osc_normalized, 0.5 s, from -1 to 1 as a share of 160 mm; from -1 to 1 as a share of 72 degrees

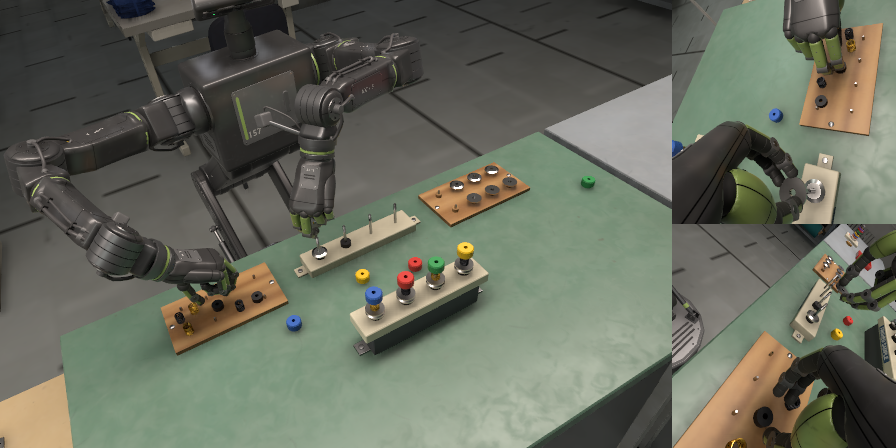R 456 -333 55, -1 0 -100, 3 100 0, 30, tips 15 24 124, 23 69 125, 6 69 125, -10 40 66, -22 39 60. L 479 -115 123, -18 17 -97, -60 76 25, 16, tips 15 -31 124, 24 -62 125, 6 -63 125, -10 -43 55, -22 -42 50. Base. Camera 1119 -414 743, -65 35 -67, 55 83 -10

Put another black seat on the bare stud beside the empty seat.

[-0.002, 0.005, -0.065, 0.000, 0.000, 0.000, 0.36, 0.000, 0.000, 0.000, 0.000, 0.000, 0.000, 0.000, 0.000, 0.000, 0.000, 0.000, 0.000, 0.000, 0.000, 0.000, 0.002, -0.001, -0.046, 0.001, 0.003, -0.001, 0.97, 0.000, 0.000, 0.000, 0.000, 0.000, 0.000, 0.000, 0.000, 0.000, 0.000, 0.000, 0.000, 0.000, 0.000, 0.000, 0.000, 0.000, 0.000]
